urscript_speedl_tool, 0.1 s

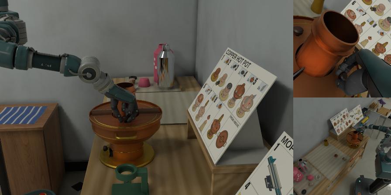R -84 434 983, 2 100 3, 95 -2 30, 7, tips 14 35 124, 24 55 125, 6 61 125, -10 43 56, -22 42 51. Base. Camera 623, 0 34 94, 100 1 0

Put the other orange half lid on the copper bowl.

speedl(in_tool([0.008, -0.004, 0.003, 0.00, 0.00, 0.00]), a=5)
rq_move(255)
set_thumb([0.000, 0.000, 0.000])
set_index([0.000, 0.000, 0.000])
set_middle([0.000, 0.000, 0.000])
set_ring([0.000, 0.000, 0.000])
set_little([0.000, 0.000, 0.000])
set_base([0.000, 0.000, 0.00])
